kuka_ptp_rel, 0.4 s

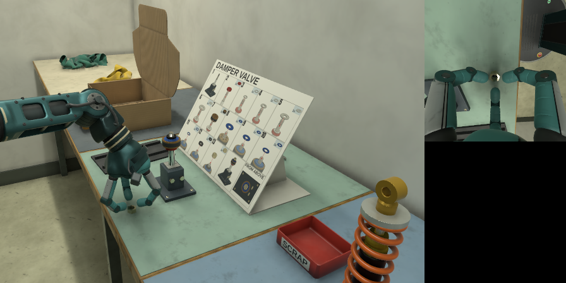R joints -18 -15 99 -37 -64 -114, 327 20 17, 1 0 -100, -79 61 -1, 28, tips 0 -23 136, 20 11 136, -19 11 136. Torso joints 813. Base. Camera 128 -654 501, 47 77 -42, 86 -51 3

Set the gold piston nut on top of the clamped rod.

PTP_REL {A1 0.57, A2 0.49, A3 -3.59, A4 0.30, A5 4.06, A6 -1.01}
GRIP(28.5)
